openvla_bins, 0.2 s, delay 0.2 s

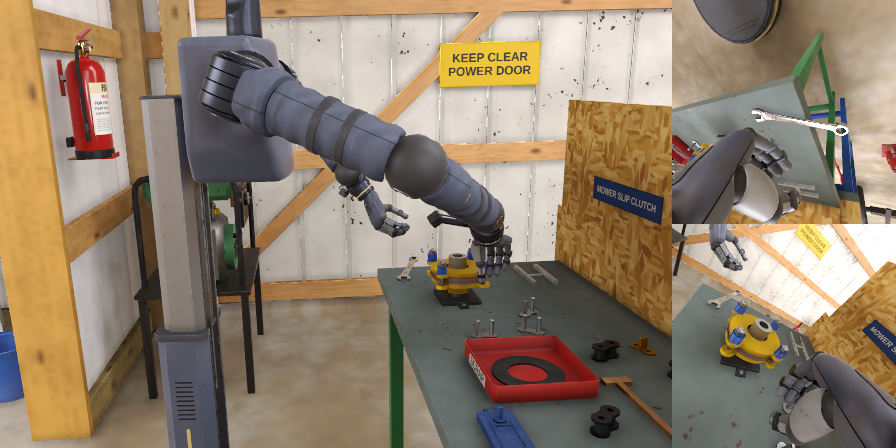R 327 111 1294, 9 90 42, 35 -43 83, 17, tips 15 31 125, 21 63 126, 4 63 125, -12 63 122, -28 65 110. L 199 -3 1726, 94 22 25, 13 -93 34, 26, tips 15 -26 125, 21 -67 125, 4 -67 125, -13 -67 122, -28 -69 110. Base. Camera 553, -3 -97 -24

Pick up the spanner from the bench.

128 128 128 128 128 128 45 128 128 128 128 128 128 128 128 128 128 128 128 128 128 128 126 139 142 144 149 125 68 128 128 128 128 128 128 128 128 128 128 128 128 128 128 128 128 128 128
